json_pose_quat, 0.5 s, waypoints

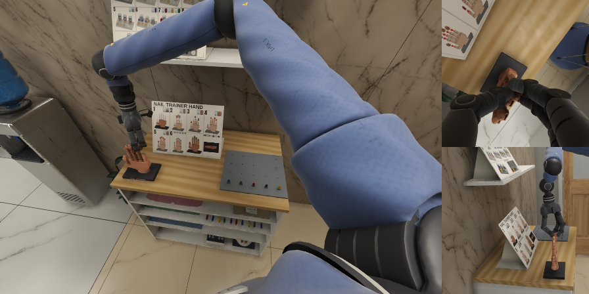R 818 41 203, -11 6 -99, -99 7 12, 0, tips 0 -13 176, 15 -2 172, -15 18 179. Head -26 43. Camera 133 -38 745, 65 -32 -69, -43 -90 0
{"arm": {"position": [0.818, 0.041, 0.203], "rotation": [0.022, 0.678, -0.732, -0.060], "gripper": 0.000, "thumb": [0.000, -0.013, 0.176], "index": [0.015, -0.002, 0.172], "middle": [-0.015, 0.018, 0.179]}, "head": [-0.450, 0.756]}

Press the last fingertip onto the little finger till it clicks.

{"arm": {"position": [0.819, 0.041, 0.189], "rotation": [0.018, 0.681, -0.730, -0.058], "thumb": [0.000, 0.010, 0.164], "index": [0.015, -0.009, 0.168], "middle": [-0.015, -0.013, 0.165]}, "head": [-0.448, 0.756]}
